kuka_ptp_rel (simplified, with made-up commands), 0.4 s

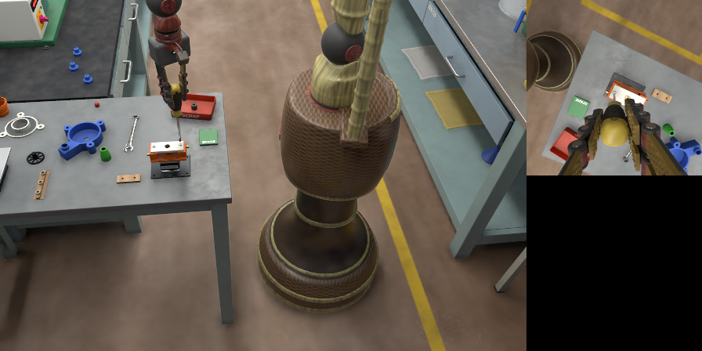R joints -31 -3 31 91 0 61 80, 474 268 1130, 1 1 -100, 76 65 1, 31. Torso joints 236. Base. Camera 140 1290 1974, 6 -67 -74, -99 -11 2

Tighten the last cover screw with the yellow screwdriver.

PTP_REL {A1 0.17, A2 -0.26, A3 -0.12, A4 0.53, A5 -0.52, A6 0.09, A7 -51.36}
GRIP(0.0)
